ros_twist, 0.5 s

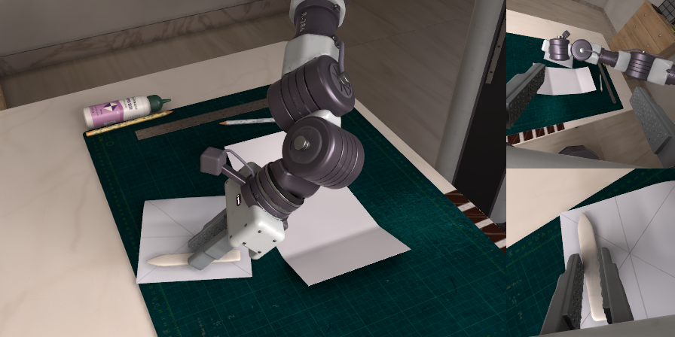R 664 -398 10, 29 -64 -71, -91 -41 0, 18. L 492 11 388, 12 -91 -40, -92 -25 30, 104. Camera 1102 -154 583, -71 -26 -65, -33 94 -1

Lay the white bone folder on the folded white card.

right_twist: {linear: {x: -0.001, y: 0.002, z: 0.004}, angular: {x: 0.00, y: 0.00, z: 0.00}}
right_gripper: {position: 0.034}
left_twist: {linear: {x: 0.000, y: 0.000, z: 0.000}, angular: {x: 0.00, y: 0.00, z: 0.00}}
left_gripper: {position: 0.104}
